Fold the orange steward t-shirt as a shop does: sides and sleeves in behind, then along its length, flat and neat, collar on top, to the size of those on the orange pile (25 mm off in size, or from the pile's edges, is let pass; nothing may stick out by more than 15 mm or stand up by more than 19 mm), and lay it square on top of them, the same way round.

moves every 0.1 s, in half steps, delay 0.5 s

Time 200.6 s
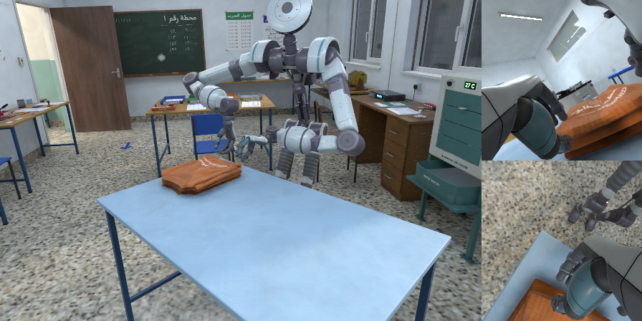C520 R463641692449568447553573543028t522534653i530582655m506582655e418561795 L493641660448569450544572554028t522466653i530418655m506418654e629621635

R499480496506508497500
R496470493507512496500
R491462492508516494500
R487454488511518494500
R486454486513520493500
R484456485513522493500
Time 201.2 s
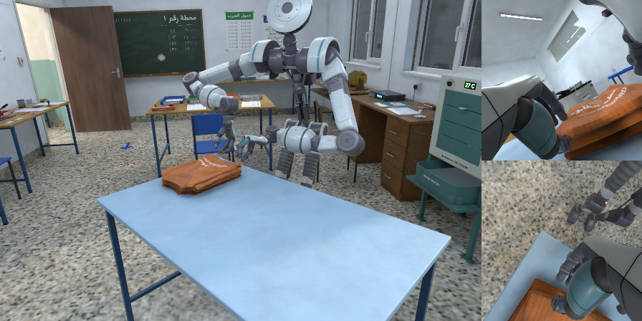C520 R463639692449569449554572543028t522534653i530582655m506582655e417560793 L493641660448569450544572554028t522466653i530418655m506418654e629621635

R481462482513526490500
R480468481508530486500e494482480
R476472479505534483500
R474474478502536480500
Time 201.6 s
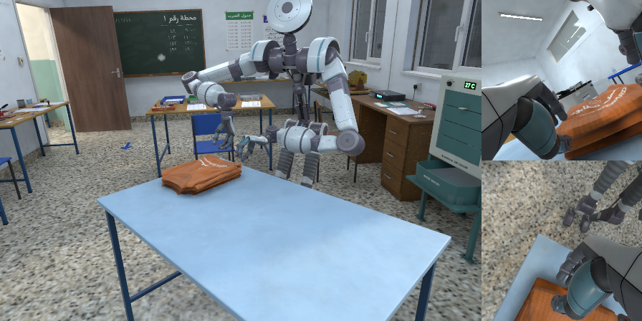C520 R461631690447574459562567541028t522534653i530582655m506582655e416558789 L493641660448569450544572554028t522466653i530418655m506418654e629621635

R473478476502536477500
R471478472501534479500
R468478470502534480500
R467480465502536480500
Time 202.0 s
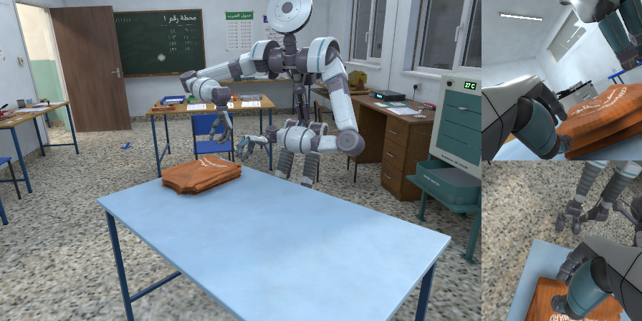C520 R457623687448582476576557531028t522534653i530582655m506582655e414555785 L493641660447569450544572554028t522466653i530418655m506418654e629621635

R464482465501536479500
R463486464501534479500
R463490464501534482500
R467492465502530483500
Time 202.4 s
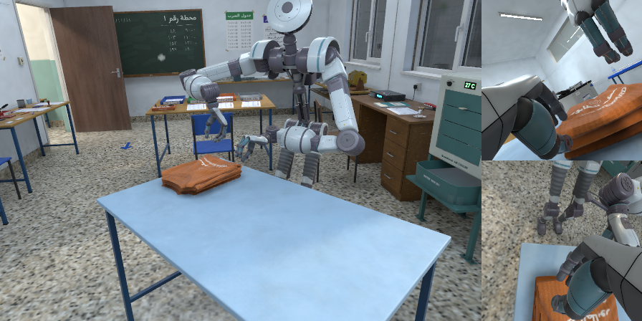C520 R452619682457590490589544511028t522534653i530582655m506582655e414553785 L493641660448569450544572554028t522466653i530418655m506418654e629621635

R470496471501526484500
R475498476500520489500
R480500483500516492500e499496496
R488500489500510494500
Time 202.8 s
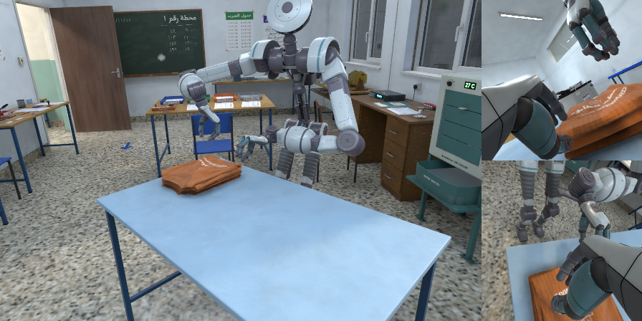C520 R446616677468595499594532492028t522534653i530582655m506582655e414554783 L493641660448569450544572554028t522466653i530418655m506418654e629621635

R494498494
R497498497500502500500
R499500499
hold
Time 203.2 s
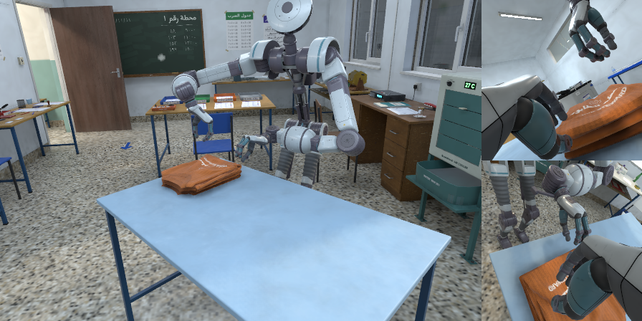C520 R440616671479598505594522475028t522534653i530582655m506582655e414554781 L493641660448569450544572554028t522466653i530418655m506418654e629621635

hold
hold
R499500499t500496500i500503500m500504500
R496500493500502500500t500493500i500507500m500507500
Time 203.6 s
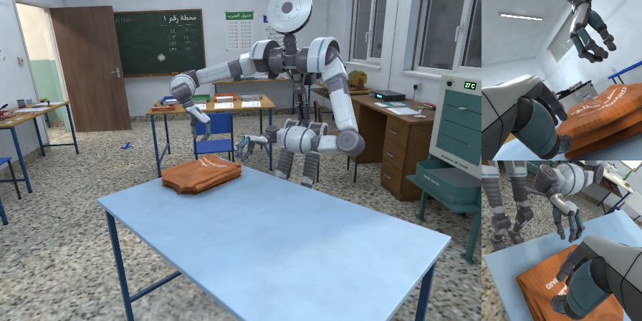C520 R439615670480598506594521472028t522534653i530582655m506582655e414554781 L493641660448569450544572554028t522466653i530418655m506418654e629621635

R488500483500508500500t500490500i500510500m500510500
R481500476500512500500t500489500i500511500m500510500
R474502467499516501500t500489500i500511500m500511500
R468504461500518503500t500490500i500510500m500510500
R465508455500520503500t500493500
R467510454501522501500
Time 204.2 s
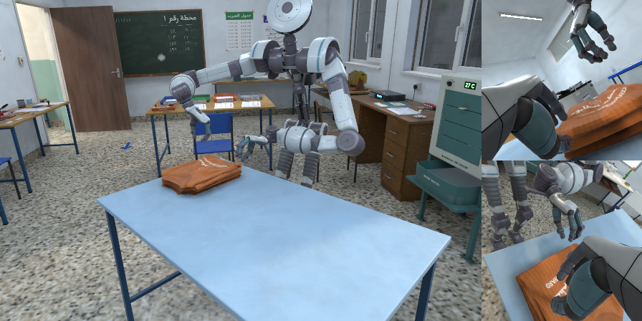C520 R439616669480598506594521472038t522529653i530587655m505587655e414554779 L493641660448569450544572554028t522466653i530418655m506418654e629621635

R467512457499524501500
R469512460499524501500e501500476
R470514465500522503500
R472514465500522503500
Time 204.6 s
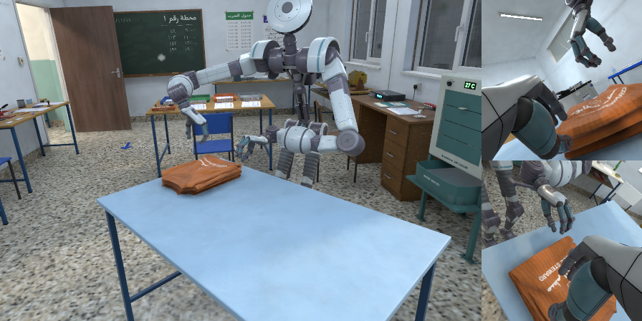C520 R433616663480598509590522461064t521516653i530600655m505601655e414556774 L493641660448569450544572554028t522466653i530418655m506418654e629621635

R475524468500520503500
R477530469500518503500
R478540474500516503500
R481542476500516503500
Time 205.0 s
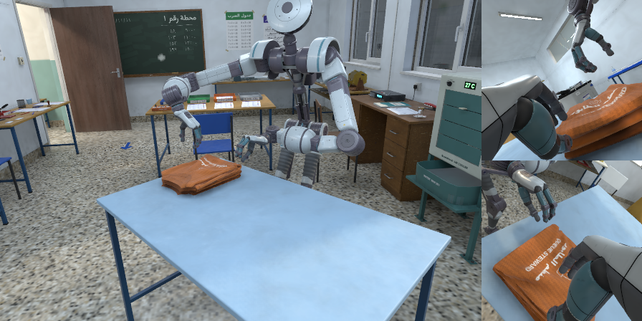C520 R427618654482598512582522447068t521514653i530602655m505602655e414556769 L493641660448569450544572554028t522466653i530418655m506418654e629621635

R487540482499514501500
R491530486499510501500
R494520492499506501500
R496512496
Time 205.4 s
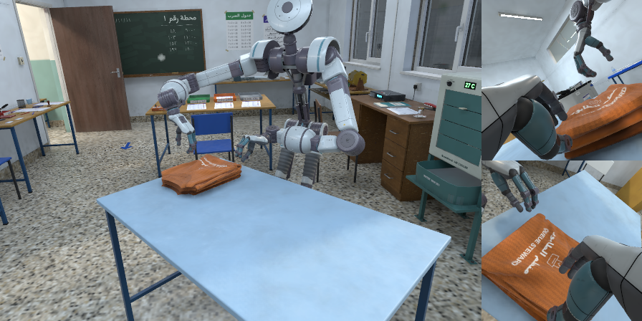C520 R422623648483597516574524437068t521514653i530602655m505602655e415559764 L493641660448569450544572554028t522466653i530418655m506418654e629621635

hold
R500502500500500500500
hold
hold
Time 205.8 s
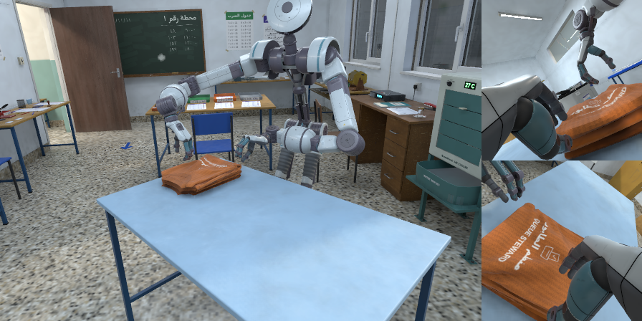C520 R419631644483597517568524431068t521514653i530602655m505602655e416562761 L493641660448569450544572554028t522466653i530418655m506418654e629621635

R500500503
R499502504
R497504509
R496506513
R496508518
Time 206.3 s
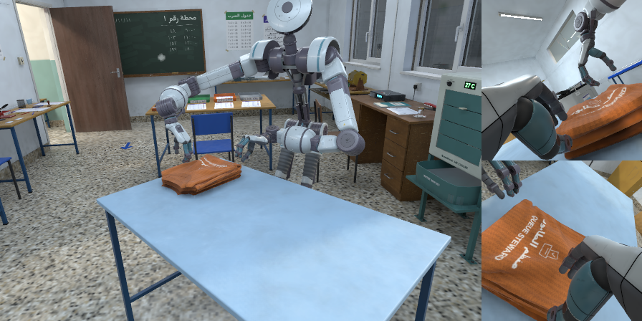C520 R419632644483597517567524430068t521514653i530602655m505602655e416562761 L493641660448569450544572554028t522466653i530418655m506418654e629621635

R496510524
R493514527
R491514530e496494527
R492516528
